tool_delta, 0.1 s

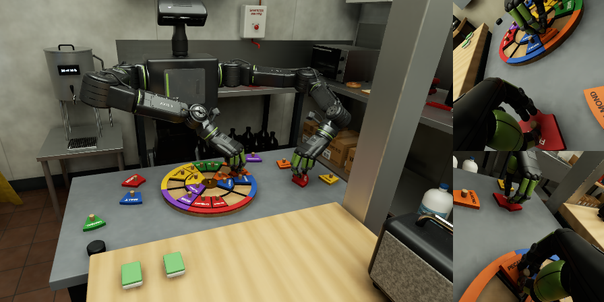R 46 477 867, 20 98 5, 89 -15 -44, 4, tips 15 36 124, 24 55 126, 6 54 125, -10 42 56, -22 42 51. L 274 487 870, -5 100 -2, 86 5 50, 18, tips 15 -30 124, 24 -64 125, 6 -62 125, -10 -40 66, -22 -39 59. Base. Camera 522, 1 43 90, 100 -3 0

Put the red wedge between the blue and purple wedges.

R495497501500500500496t501507498i499496498m500497499r500499501l500500500 L500500508500500500493t500497500i500503500m500505499r500500500l501501500 B500500500
